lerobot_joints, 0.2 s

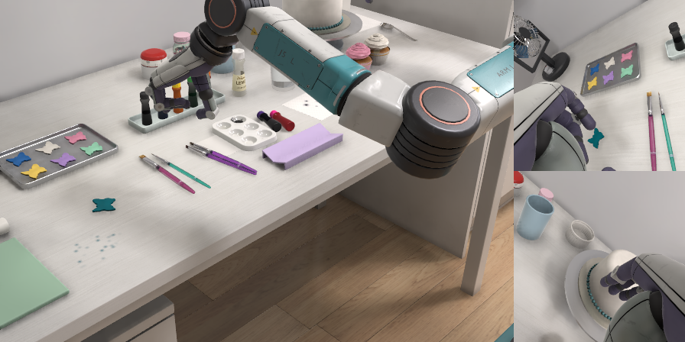R joints 102 13 -72 89 55 -97 68, 622 56 947, 0 0 -100, 100 0 0, 93, tips 15 -10 122, 21 103 119, 4 105 123, -13 105 119, -28 101 98. L joints -22 81 54 90 69 -76 21, 466 646 900, -1 -1 -100, -87 -50 1, 25, tips 16 -17 107, 17 -76 105, 6 -37 87, -9 -31 79, -18 -32 71. Torso joints 228. Camera -329 1218 1400, 62 -58 -53, -68 -73 -1
{"right_j1.pos": 102.0, "right_j2.pos": 12.9, "right_j3.pos": -71.6, "right_j4.pos": 89.2, "right_j5.pos": 54.6, "right_j6.pos": -97.0, "right_j7.pos": 68.3, "right_grip.pos": 100, "right_thumb_x.pos": 14.8, "right_thumb_y.pos": -9.7, "right_thumb_z.pos": 122.0, "right_index_x.pos": 21.3, "right_index_y.pos": 103.4, "right_index_z.pos": 119.1, "right_middle_x.pos": 3.9, "right_middle_y.pos": 105.1, "right_middle_z.pos": 122.9, "right_ring_x.pos": -12.6, "right_ring_y.pos": 105.4, "right_ring_z.pos": 119.5, "right_little_x.pos": -28.4, "right_little_y.pos": 101.5, "right_little_z.pos": 98.4, "left_j1.pos": -22.3, "left_j2.pos": 81.0, "left_j3.pos": 54.0, "left_j4.pos": 90.2, "left_j5.pos": 68.8, "left_j6.pos": -76.3, "left_j7.pos": 21.4, "left_grip.pos": 27, "left_thumb_x.pos": 16.4, "left_thumb_y.pos": -16.7, "left_thumb_z.pos": 106.7, "left_index_x.pos": 16.9, "left_index_y.pos": -76.4, "left_index_z.pos": 105.4, "left_middle_x.pos": 6.0, "left_middle_y.pos": -36.5, "left_middle_z.pos": 86.8, "left_ring_x.pos": -8.8, "left_ring_y.pos": -31.4, "left_ring_z.pos": 78.8, "left_little_x.pos": -18.2, "left_little_y.pos": -32.5, "left_little_z.pos": 70.6, "t1.pos": 228.1}

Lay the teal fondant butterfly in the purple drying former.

{"right_j1.pos": 102.0, "right_j2.pos": 12.9, "right_j3.pos": -71.6, "right_j4.pos": 89.1, "right_j5.pos": 54.7, "right_j6.pos": -97.1, "right_j7.pos": 68.3, "right_grip.pos": 100, "right_thumb_x.pos": 14.8, "right_thumb_y.pos": -9.7, "right_thumb_z.pos": 122.0, "right_index_x.pos": 21.3, "right_index_y.pos": 103.4, "right_index_z.pos": 119.1, "right_middle_x.pos": 3.9, "right_middle_y.pos": 105.1, "right_middle_z.pos": 122.9, "right_ring_x.pos": -12.6, "right_ring_y.pos": 105.3, "right_ring_z.pos": 119.5, "right_little_x.pos": -28.4, "right_little_y.pos": 101.5, "right_little_z.pos": 98.4, "left_j1.pos": -24.7, "left_j2.pos": 89.2, "left_j3.pos": 46.2, "left_j4.pos": 77.8, "left_j5.pos": 71.2, "left_j6.pos": -66.8, "left_j7.pos": 26.7, "left_grip.pos": 20, "left_thumb_x.pos": 16.4, "left_thumb_y.pos": -24.7, "left_thumb_z.pos": 104.7, "left_index_x.pos": 16.9, "left_index_y.pos": -71.4, "left_index_z.pos": 103.4, "left_middle_x.pos": 6.0, "left_middle_y.pos": -35.5, "left_middle_z.pos": 84.8, "left_ring_x.pos": -8.8, "left_ring_y.pos": -30.4, "left_ring_z.pos": 75.8, "left_little_x.pos": -17.2, "left_little_y.pos": -32.5, "left_little_z.pos": 69.6, "t1.pos": 228.1}
